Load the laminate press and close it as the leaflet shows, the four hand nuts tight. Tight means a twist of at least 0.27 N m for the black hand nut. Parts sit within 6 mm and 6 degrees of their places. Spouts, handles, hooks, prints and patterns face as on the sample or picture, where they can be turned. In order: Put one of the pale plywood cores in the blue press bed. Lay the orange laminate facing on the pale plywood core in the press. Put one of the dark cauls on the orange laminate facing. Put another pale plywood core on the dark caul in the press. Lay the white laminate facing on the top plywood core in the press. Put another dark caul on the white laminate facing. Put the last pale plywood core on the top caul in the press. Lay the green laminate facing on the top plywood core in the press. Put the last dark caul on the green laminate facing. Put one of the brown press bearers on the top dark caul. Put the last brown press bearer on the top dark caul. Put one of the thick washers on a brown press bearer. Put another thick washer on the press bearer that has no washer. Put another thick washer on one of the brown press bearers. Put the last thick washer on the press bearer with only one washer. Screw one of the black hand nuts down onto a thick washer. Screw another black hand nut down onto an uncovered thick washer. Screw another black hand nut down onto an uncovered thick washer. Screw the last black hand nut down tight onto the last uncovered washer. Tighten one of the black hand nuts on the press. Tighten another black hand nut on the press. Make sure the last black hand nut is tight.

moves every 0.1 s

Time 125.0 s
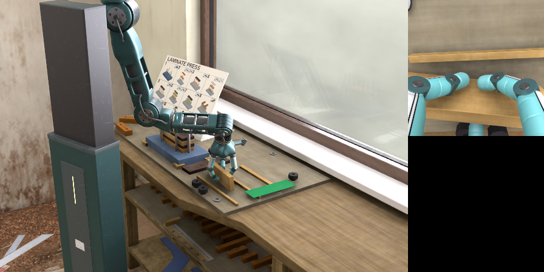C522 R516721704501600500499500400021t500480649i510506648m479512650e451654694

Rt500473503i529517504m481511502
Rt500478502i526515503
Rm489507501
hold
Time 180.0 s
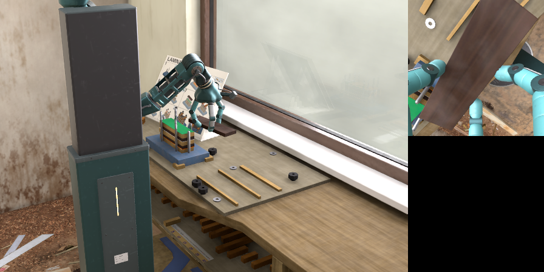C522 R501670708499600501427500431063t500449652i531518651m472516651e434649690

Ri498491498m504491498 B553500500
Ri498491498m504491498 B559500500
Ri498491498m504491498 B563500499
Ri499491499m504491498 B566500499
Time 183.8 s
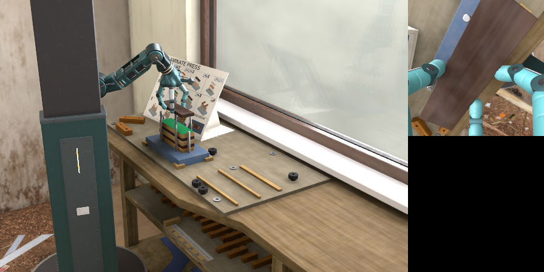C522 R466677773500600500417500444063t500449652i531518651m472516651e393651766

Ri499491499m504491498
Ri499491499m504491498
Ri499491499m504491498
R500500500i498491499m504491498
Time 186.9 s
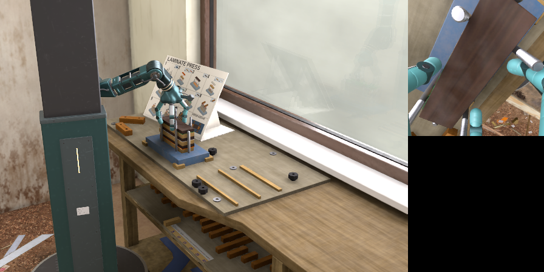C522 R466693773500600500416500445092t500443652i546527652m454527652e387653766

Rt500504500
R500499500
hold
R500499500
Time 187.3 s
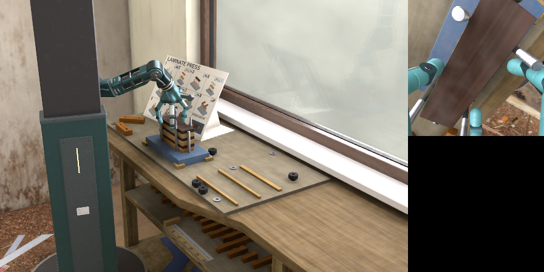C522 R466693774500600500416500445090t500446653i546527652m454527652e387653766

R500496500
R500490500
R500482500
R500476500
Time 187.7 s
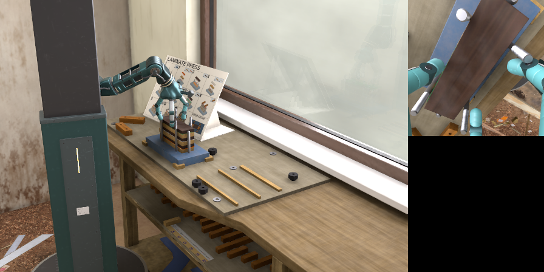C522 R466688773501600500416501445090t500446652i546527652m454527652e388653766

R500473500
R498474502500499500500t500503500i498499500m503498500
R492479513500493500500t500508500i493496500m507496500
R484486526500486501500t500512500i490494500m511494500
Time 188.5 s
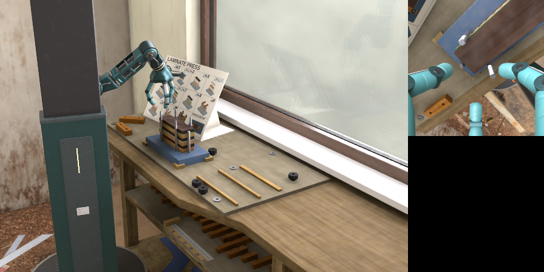C522 R454677793501600499440500420063t500460652i534520652m466520652e388653770

R475504541500482501500t500505499i495497499m504497499
R474505544501482500500t500501500i500500501m500500501
R473507545501483500500
R472508545501484500500
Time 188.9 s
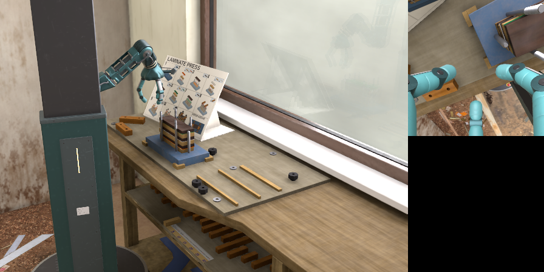C522 R443679812501600499462500407059t500462652i533519653m467519653e383654774

R473510545501486500500
R473511545500488501500
R473512545500491501500i500500499
R474513545501493500500
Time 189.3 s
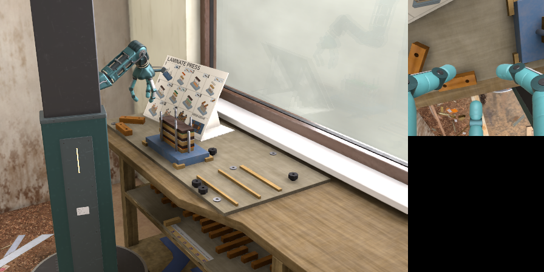C522 R432684831500600499478499402059t500462652i533519653m467519653e380654778

R473516545501496500500
R473517544
R474520543
R475523541
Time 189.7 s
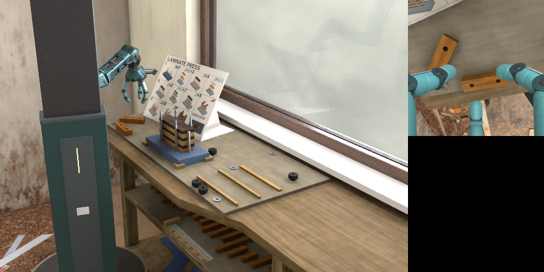C522 R420692850500600499480499402060t500462652i533519652m467519653e378653783

R477528539
R480531535
R485531525
R491528516
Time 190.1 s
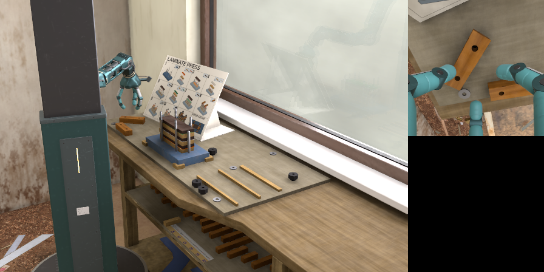C522 R413705863500600499480499402060t500462652i533519652m467519653e377652788

R496522508
R499515503
hold
R500502500
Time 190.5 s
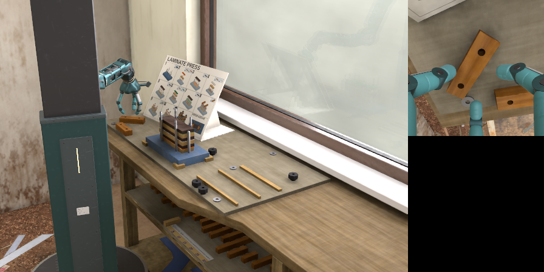C522 R412710864500600500480500402060t500462652i533519652m467519653e376652789

hold
hold
R499509499
R499519499
R499521500
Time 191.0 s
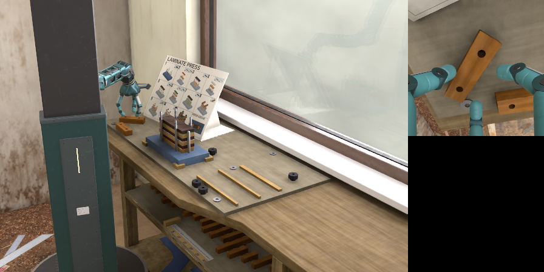C522 R412715864500600500480500402060t500462652i533519652m467519653e376652789

R500517501501499500500
R500515501
R500514500
R500508500
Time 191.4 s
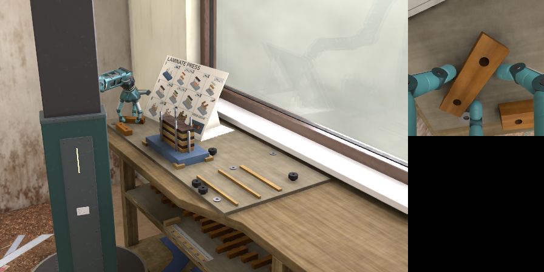C522 R412722864500600500481500402060t500462652i533519652m467519653e377652790

hold
R501500500
Rt500502500i498499500m503498499
Rt500508500i493496500m508495499
Rt500511500i490494500m511494499
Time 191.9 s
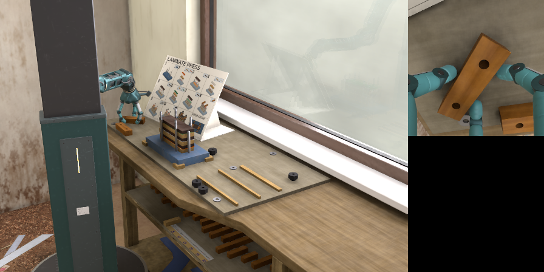C522 R412722864500600501481501402055t500464652i531518652m470518652e377652790

Rt500511500i490494500m510494500
Rt500499500i490494500m499501500
Rt500504498i497498498m503498498
Rt500509496i493496496m508495496
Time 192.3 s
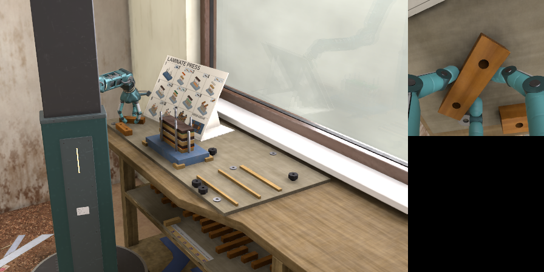C522 R412722864500600501481501402045t500466653i524514653m473515652e377652790

Rt500515495i491495495m514492494
Rm512492495
Ri491494496m510493496
Rt500513496i492494497m508494497
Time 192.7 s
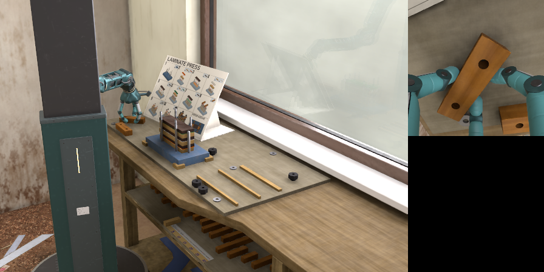C522 R412722864500600501481501402041t500467652i523514651m477513651e377652790

Ri492494497m508494497
Ri493494497m508493497
R500499500i493494497m507493497
R500495500i493494497m507493497
R499490500i494493497m507492497
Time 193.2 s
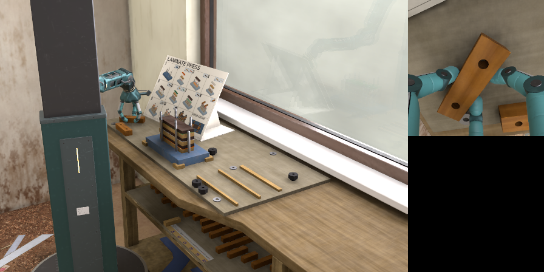C522 R412721864500600501481501402041t500467653i523513651m477513651e377652790

R499485500i494493497m507492497
R500482500i494493497m506492497
R500479500t500514496i494493497m506491497
R500478499i494492497m506491497
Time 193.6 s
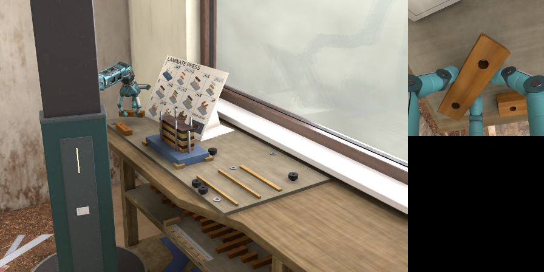C522 R412713864500600501481501402041t500467653i523513651m477513651e376652789

R500481499i495492497m506491497
R500487500i495492497m506491496
R500494500i495492497m505491496
R500498500i496492497m505490496
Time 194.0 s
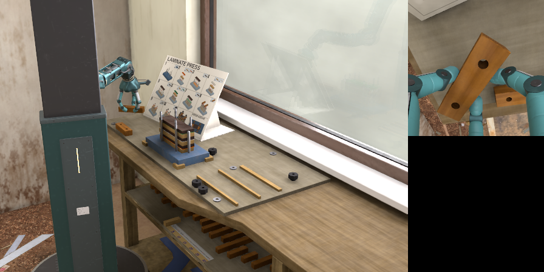C522 R412708864500600501481501402041t500467653i523513651m477513651e376652789

Ri496492497m505490497
Ri496492497m504490497
Ri497492498m504490498 B499500500
Rt500514495i497492498m504490497 B493500500
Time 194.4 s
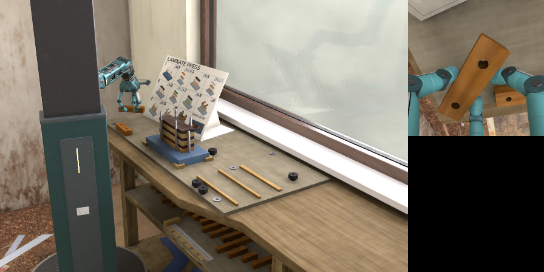C522 R412708864500600500481500402041t500467653i523513651m477513651e376652788

Ri497492498m504490497 B480500500
Ri497492498m504490497 B466500500
Ri497491498m504490497 B453500500
Ri497491498m504490497 B444500500
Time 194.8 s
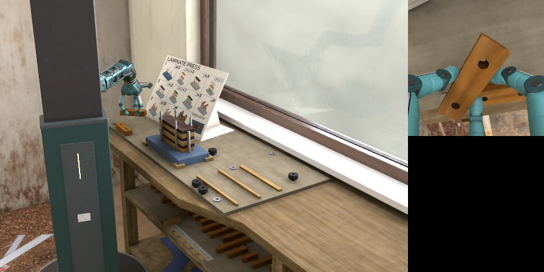C522 R416709849500600500481500402041t500467653i523514651m477513651e380652776

Ri498491498m504490497 B439500500
Ri498491498m504490498 B438500500
Ri498491498m504490498 B442500500
Ri498491498m504490497 B448500499
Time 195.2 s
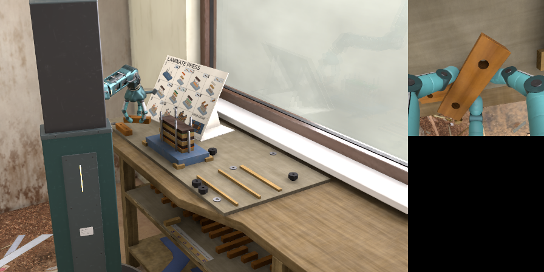C522 R424708824500600501481501402041t500467653i523514651m477513651e387652752

Ri498491498m504490497 B458500499
Ri498491498m504490497 B470500500
Ri498491498m504490497 B484500500
Ri498491498m504490497
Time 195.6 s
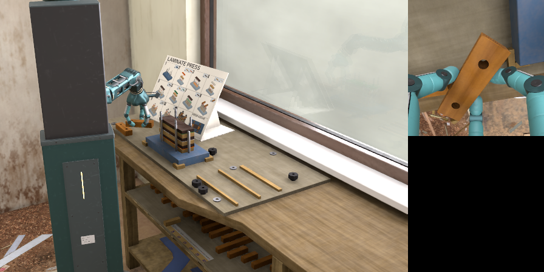C522 R427708813500600501481501402041t500467653i523514651m477513651e391652738

Ri498491498m504490497
R499501503499500500500i498491498m504490497
Rt500515495i498491498m504490497
Ri498491498m504490497
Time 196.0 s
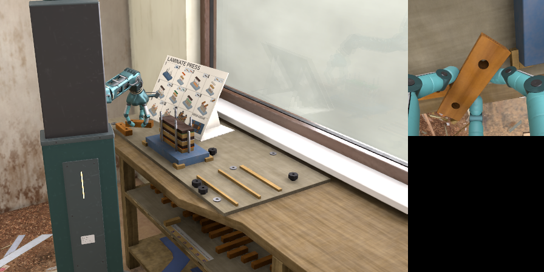C522 R427708814500600500481500402041t500467653i523514651m477513651e391652739

Ri498491498m504490497
Ri498491498m504490497
Ri498491498m504490497
Ri498491498m504490497
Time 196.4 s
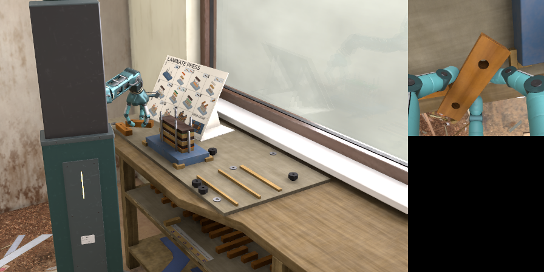C522 R427708814500600500481500402041t500467653i523514651m477513651e391652739

Ri498491498m504490497
R500497499i498491498m504490497
R501487498i498491498m504490497
R504475497500498500500i498491498m504490497
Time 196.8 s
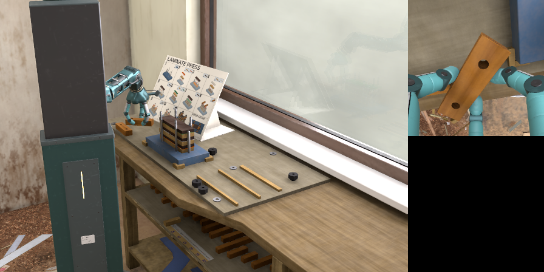C522 R427705813500600500481500402041t500467653i523514651m477513651e391652739

R510462493500494500500i498491498m504490497
R517454488500490500500i498491498m504490497
R524455482500486500500i498491498m504490497
R530460478499483500500i498491498m504490497
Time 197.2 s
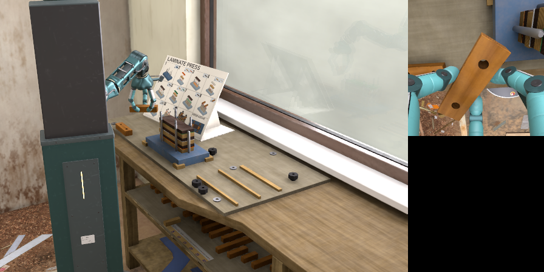C522 R435687807500600501497501400041t500467653i523514651m477513651e395651740

R533467476499481500500i498491498m504490497
R534473475500481500500i498491498m504490497
R534479475500481500500i498491498m504490497
R534483475499480500500i498491498m504490497
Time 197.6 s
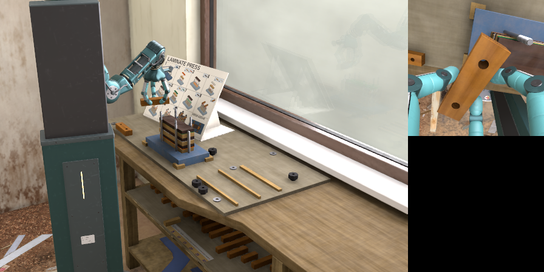C522 R449676797501600501525501403041t500467653i523514651m477513651e406648741

R534489475499480500500i498491498m504490497
R532495476500482499500i498491498m504490497
R526502480501485499500i498491498m504490497
R518506486501489499500i498491498m504490497
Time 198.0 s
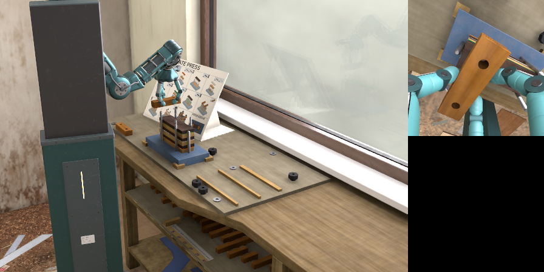C522 R462675788501600502549501413041t500467653i523514651m477513651e417644740

R509506493499495500500i498491498m504490497
R503503498498499501500i498491498m504490497
R500501501498500501500i498491498m504490497
Ri498491498m504490497
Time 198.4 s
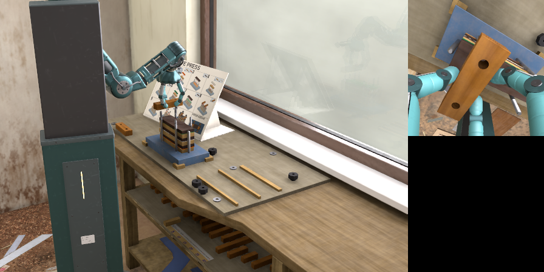C522 R463676787500600500551500414041t500467653i523514651m477513651e419643740

Ri498491498m504490497
Ri498491498m504490497
Ri498491498m504490497
R500502500501499501500i498491498m504490497
R500505500502499502500i498491498m504490497
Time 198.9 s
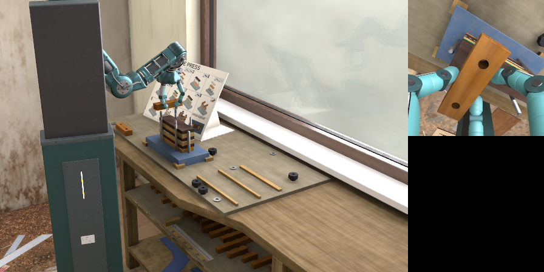C522 R463677787499600501552501414041t500467653i523514651m477513651e419642740

R501506500502499502500i498491498m504490497
R500506500502499501500i498491498m504490497
R500505500501499500500i498491498m504490497
R500506500i498491498m504490497
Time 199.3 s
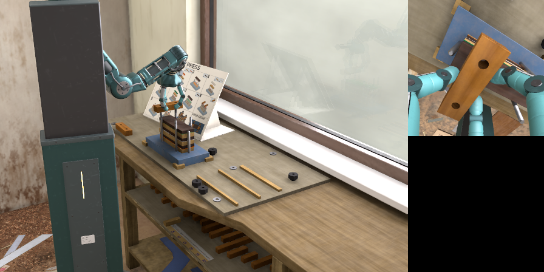C522 R463680787498600503553503415041t500467653i523514651m477513651e419643739

R500506500i498491498m504490497
R500506500i498491498m504490497
R500505500i498491498m504490497
R500505500i498491498m504490497
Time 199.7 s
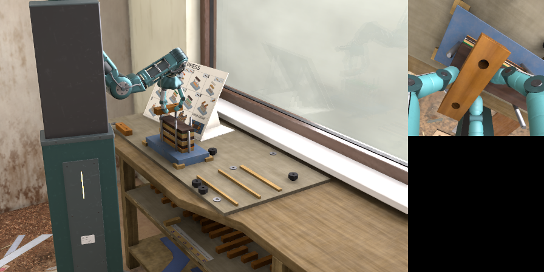C522 R463682787498600502553503415041t500467653i523514651m477513651e418643739

R500506500i498491498m504490497
R500506500i498491498m504490497
R500505500i498491498m504490497
R500505500i498491498m504490497
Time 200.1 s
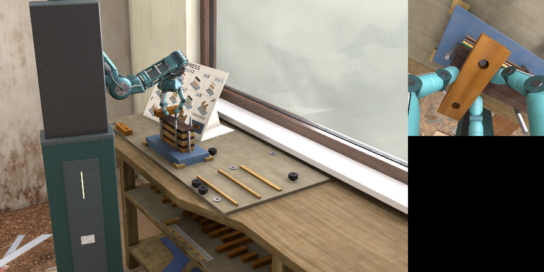C522 R463685787498600503553503415041t500467653i523514651m477513651e418643739

R500506500i498491498m504490497
R499506500i498491498m504490497
R499505500i498491498m504490497
R500505500i498491498m504490497
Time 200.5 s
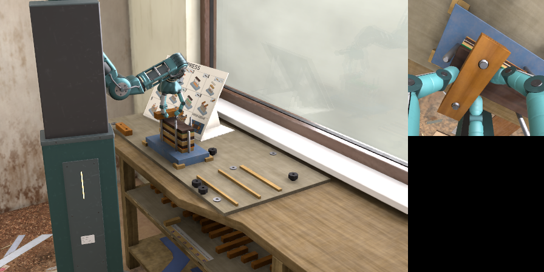C522 R463687787498600502553503415041t500467653i523514651m477513651e417644739

R500506500i498491498m504490497
R500506499i498491498m504490497
Ri498491498m504490497
R500501500i498491498m504490497
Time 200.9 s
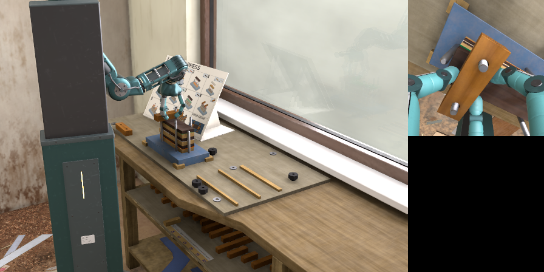C522 R463689787498600502553503415041t500467653i523514651m477513651e417644738

Ri498491498m504490497
Ri498491498m504490497
Rt500513496i497495499m504494498
Rt500505498i499497499m501497499
Rt500499500i501500500m499500500
Rt500499500
Rt500499500i502501500m498501500
Rt500499500i502501500m498501500
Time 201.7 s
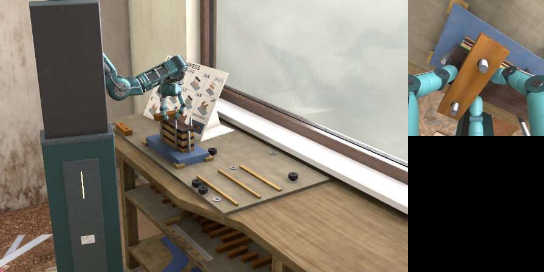C522 R463689787498600502553503415045t500464653i524514651m476514651e417644738

Rt500499500i503501500m498501500
Rm498501500
hold
Ri502501500m497502500
R500499500t500501500i503501501m497502501
Rm497502501
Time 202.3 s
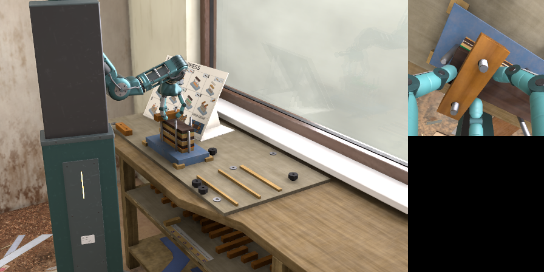C522 R463689787498600503553503415051t500464653i528516652m472516652e417644738

Ri502501501
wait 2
R500496500m499501500
R500491500
R500480500
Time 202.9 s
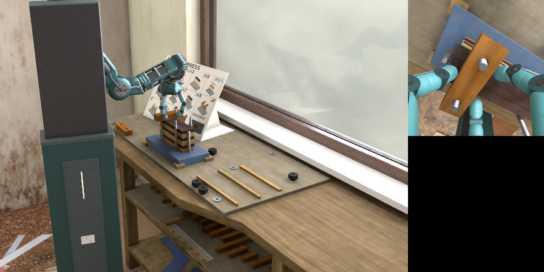C522 R463687787498600503553503415053t500464653i530517652m470517652e417644739

R498470500t500499500i502501500m499501500
R487471510t500498500i504502500m497502500
R472480523
R461493531m498501500
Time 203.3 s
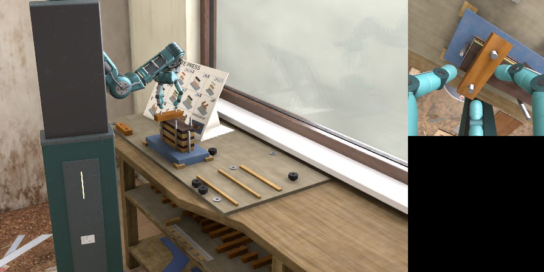C522 R458676791498600503553503415058t500463653i532519653m468519652e416643741

R457501534
R456507535500498500500
R458509534500496500500
R459512533500493500500
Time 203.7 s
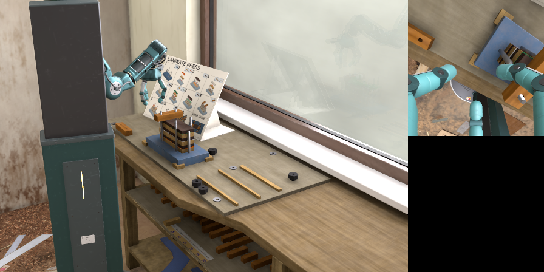C522 R439678806498600502555502417060t500462653i533519653m467519652e408646746

R460514533500490500500
R460517533500488500500
R461519532501487499500
R462523531501485499500
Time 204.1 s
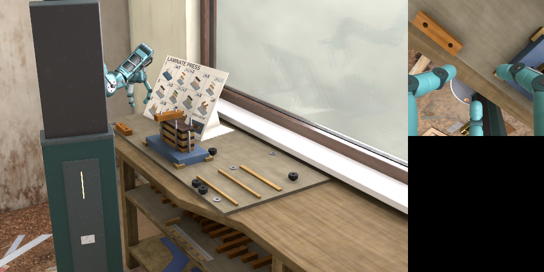C522 R423685820499600501568501427060t500462653i533519652m467519652e401645752

R463526529500484500500
R466531527500485500500
R470536524500486499500
R478536518500489499500
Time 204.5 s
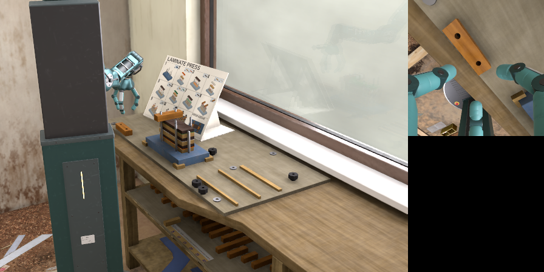C522 R408699831500600500583500444060t500462653i533519652m467519652e397642761

R487532511501493500500
R494524505501496500500
R498516502
R499508500
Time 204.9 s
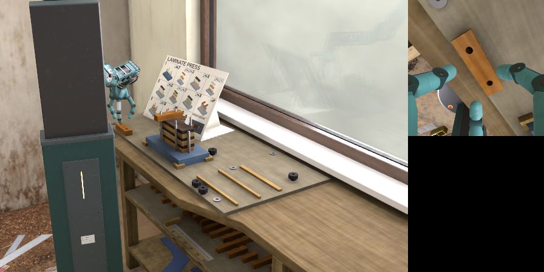C522 R404709835501600500587499450060t500462653i533519652m467519652e397639765

R500503500
hold
hold
R500510500500500501500
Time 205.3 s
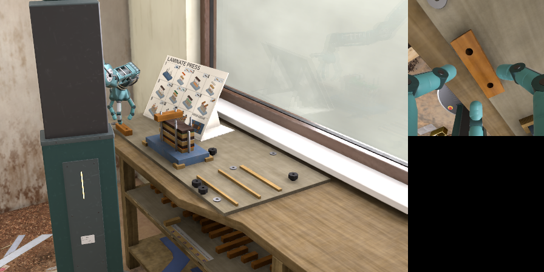C522 R404710835501600500587500450060t500462653i533519652m467519652e397639765

R500519499
R500520500
R500517500
R500516500
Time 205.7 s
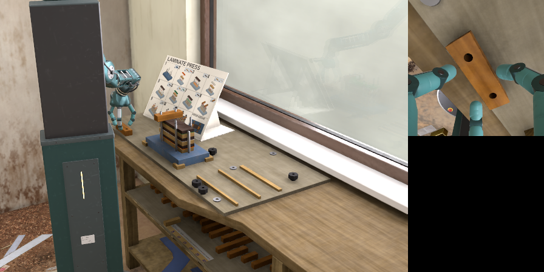C522 R404718834500600500587500450060t500462653i533519652m467519652e398636768

R500514500
R500509500
hold
hold
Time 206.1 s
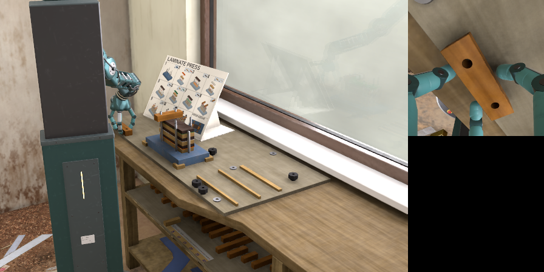C522 R404722835500600500587500450060t500462653i533519652m467519652e399634771

Rt500504500i498499500m502499500
Rt500509500i493496500m507496500
Rt500513500i490494500m510494500
Rt500513500i490494500m510494500
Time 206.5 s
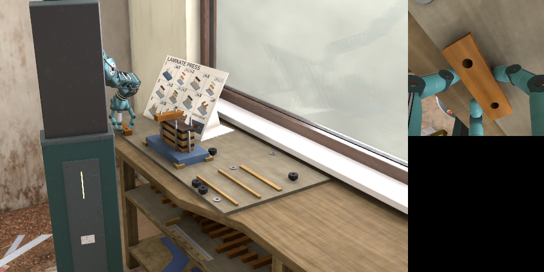C522 R404722835500600500587500450046t500471653i529517653m473516653e399634771

Rt500500499i501500500m511494500
Rt500501499i497498499
Rt500507497i490494496m505497497
Rt500512497i484491495m509495495
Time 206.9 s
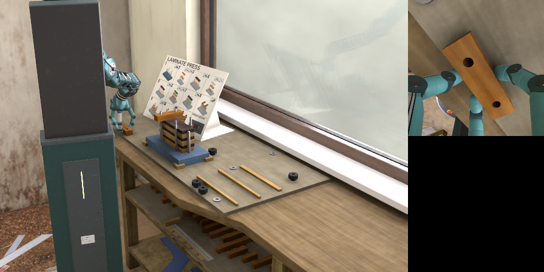C522 R404722834500600500587500450041t500474652i530517653m478513653e399634770

Rt500514496i481489493m512493493
Rt500511496
Rm510494495
hold
